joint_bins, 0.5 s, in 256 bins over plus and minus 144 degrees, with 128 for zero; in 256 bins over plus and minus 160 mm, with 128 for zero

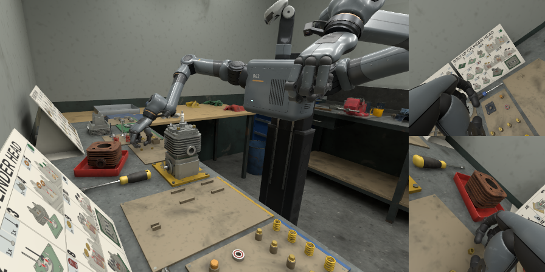R joints 68 90 -101 114 40 -28 69, 570 -343 17, -1 0 -100, 100 8 -1, 11, tips 17 25 107, 25 61 108, 6 44 74, -13 40 66. L joints 60 111 -44 121 94 -63 36, 539 374 318, 0 0 -100, -100 0 0, 6, tips 17 -30 108, 25 -62 109, 6 -44 75, -13 -40 66. Torso joints 665. Base. Camera 977 583 379, -62 -73 -29, -77 64 4

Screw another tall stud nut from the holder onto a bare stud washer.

127 127 129 128 126 127 131 21 128 130 128 128 129 128 128 128 128 128 129 128 128 128 128 128 128 128 128 16 128 128 128 128 128 128 128 128 128 128 128 128 128 128 128 128
